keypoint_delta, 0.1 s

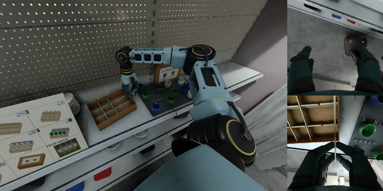R -72 388 431, 6 100 -7, 81 -1 59, 0, tips 18 -6 130, 19 7 131, -19 8 131, -19 -6 131. L -520 419 -162, 0 100 0, 74 0 67, 112, tips 19 66 131, 19 -66 131, -19 -66 131, -19 66 131. Base. Head -42 43. Camera 544, 0 69 73, 100 0 0

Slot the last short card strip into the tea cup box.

R453512486501499498500499500t500510495i500485492m500484492r500516492 L500500500500500500500501500 B500500500
